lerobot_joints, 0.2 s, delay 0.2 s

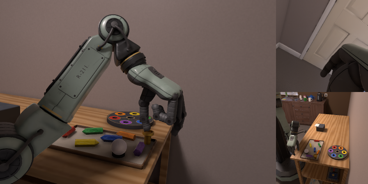R joints 19 22 122 -33 -113 39, 547 -259 932, 10 -2 -99, 21 -98 4, 35, tips 20 16 149, 20 89 150, 8 52 89, -13 49 80. Torso joints 547. Base. Camera 104 -469 1098, 82 54 -16, 56 -83 7
{"j1.pos": 19.2, "j2.pos": 22.5, "j3.pos": 121.6, "j4.pos": -33.0, "j5.pos": -113.2, "j6.pos": 38.6, "grip.pos": 30, "thumb_x.pos": 19.5, "thumb_y.pos": 16.4, "thumb_z.pos": 148.7, "index_x.pos": 19.6, "index_y.pos": 88.7, "index_z.pos": 150.0, "middle_x.pos": 7.7, "middle_y.pos": 52.4, "middle_z.pos": 89.4, "ring_x.pos": -13.4, "ring_y.pos": 48.6, "ring_z.pos": 80.1, "t1.pos": 547.0, "forward.pos": 0.0, "left.pos": 0.0, "turn_left.pos": 0.0}

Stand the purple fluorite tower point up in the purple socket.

{"j1.pos": 16.5, "j2.pos": 21.4, "j3.pos": 121.0, "j4.pos": -30.3, "j5.pos": -111.5, "j6.pos": 41.2, "grip.pos": 13, "thumb_x.pos": 19.4, "thumb_y.pos": 32.8, "thumb_z.pos": 148.8, "index_x.pos": 20.3, "index_y.pos": 78.2, "index_z.pos": 150.1, "middle_x.pos": 8.0, "middle_y.pos": 52.0, "middle_z.pos": 90.4, "ring_x.pos": -13.4, "ring_y.pos": 48.6, "ring_z.pos": 79.9, "t1.pos": 547.0, "forward.pos": -0.2, "left.pos": 0.0, "turn_left.pos": 0.0}
